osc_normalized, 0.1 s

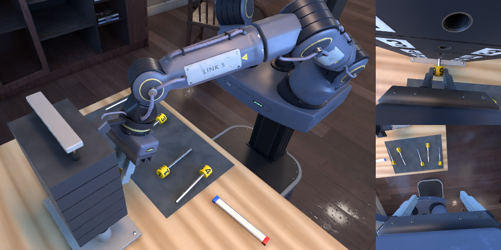R 407 -182 415, 0 0 -100, 0 -100 0, 110. L 718 83 89, 39 1 -92, 2 -100 0, 24. Camera 866 430 601, -50 -51 -70, -75 66 6

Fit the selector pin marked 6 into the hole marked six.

[0.000, 0.000, 0.000, 0.000, 0.000, 0.000, -1.00, 0.028, 0.001, -0.003, 0.000, 0.000, 0.000, 1.00]
